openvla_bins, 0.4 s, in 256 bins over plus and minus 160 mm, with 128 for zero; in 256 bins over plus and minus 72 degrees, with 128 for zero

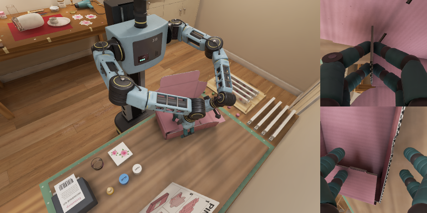R 110 106 826, -17 44 88, 41 84 -34, 80, tips 19 -47 131, 19 49 131, -19 49 131, -19 -49 131. L 232 10 953, -39 21 90, -77 46 -44, 0, tips 18 4 130, 19 -8 131, -19 -9 131, -19 3 129. Base. Camera 782, 6 -63 -77

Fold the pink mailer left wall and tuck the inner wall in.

127 127 129 129 128 128 179 128 129 129 128 120 131 128 121 130 128 128 128 128 128 128 128 128 128 0 128 128 128 128 128 128 128 128 128 128 128 128 128 128 128
